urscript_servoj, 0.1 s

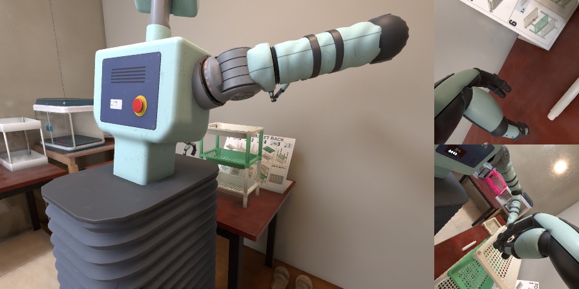R joints 92 88 -74 104 -50 85 80, 419 -212 1088, -6 27 -96, -22 94 28, 0, tips 14 46 102, 23 43 104, 4 38 101. L joints 58 66 -79 101 43 -64 85, 528 311 752, 1 25 -97, -100 8 1, 55, tips 13 -6 104, 20 -73 106, 5 -73 106. Torso joints 222. Base. Camera -375 -476 1109, 81 53 -24, 55 -83 2
servoj([1.6003, 1.5432, -1.2891, 1.8178, -0.8673, 1.4785, 1.3926]) # right
rq_move(255) # right
set_thumb([0.014, 0.046, 0.102]) # right
set_index([0.023, 0.043, 0.104]) # right
set_middle([0.004, 0.038, 0.101]) # right
servoj([1.0161, 1.1487, -1.3739, 1.7664, 0.7563, -1.1108, 1.4801]) # left
rq_move(81) # left
set_thumb([0.013, -0.006, 0.104]) # left
set_index([0.020, -0.073, 0.106]) # left
set_middle([0.005, -0.073, 0.106]) # left
set_torso([0.222])
set_base([0.000, 0.000, 0.0000])

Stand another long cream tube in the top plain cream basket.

set_thumb([0.009, 0.039, 0.104]) # right
set_index([0.023, 0.043, 0.103]) # right
set_middle([0.004, 0.043, 0.103]) # right
servoj([0.9527, 1.0154, -1.3742, 1.6482, 0.6472, -1.1229, 1.5397]) # left
set_thumb([0.012, -0.005, 0.105]) # left
set_index([0.021, -0.073, 0.106]) # left
set_base([0.000, 0.000, -0.0001])
